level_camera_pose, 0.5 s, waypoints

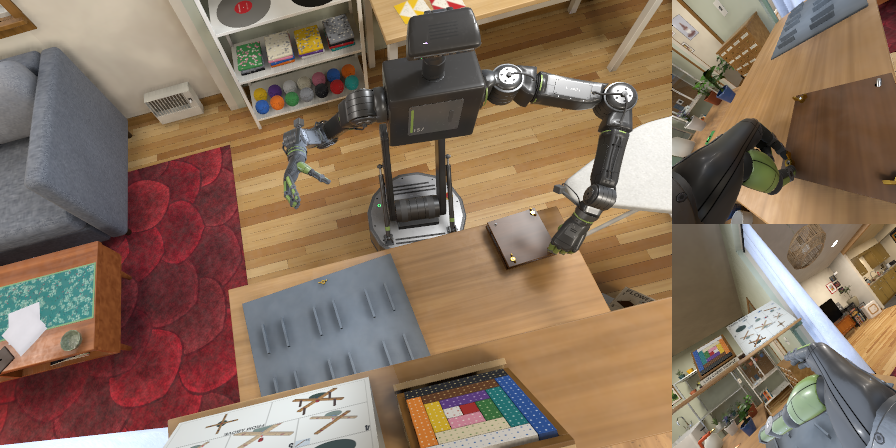R -209 1015 561, 68 8 -73, -68 -32 -66, 96, tips 15 -12 123, 21 106 124, 4 106 125, -13 107 122, -28 104 102. L 535 1315 462, 0 100 0, 62 0 78, 3, tips 16 -35 124, 15 -61 125, 6 -44 69, -9 -40 60, -21 -40 54. Base. Camera 2226, -12 91 40, 99 14 0
R448754390568508427432468434096t500500500i500500500m500500500r500500500l500500500 L634829365500600500562500578003t500500500i500500500m500500500r500500500l500500500 B500500500

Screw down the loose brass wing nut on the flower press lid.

L634829365501600499600499497004t498502500i500502500m500501502r499499502l500500502
